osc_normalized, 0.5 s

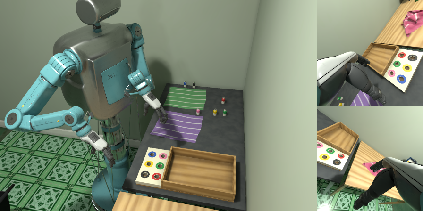R 310 -347 237, 0 0 -100, 100 0 0, 96, tips 15 -12 123, 21 106 124, 4 106 125. L 347 -8 245, 0 0 -100, -100 0 0, 96, tips 15 12 123, 21 -106 124, 4 -106 125. Base. Camera 982 -846 1072, -48 66 -58, 83 56 -4

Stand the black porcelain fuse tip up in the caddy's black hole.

[0.114, 0.010, -0.009, 0.000, 0.000, 0.070, -1.00, 0.000, 0.000, 0.000, 0.000, 0.000, 0.000, 0.000, 0.000, 0.000, 0.057, 0.300, -0.044, 0.000, -0.001, 0.078, -1.00, 0.000, 0.000, 0.000, 0.000, 0.000, 0.000, 0.000, 0.000, 0.000, 0.000, 0.000, 0.000]
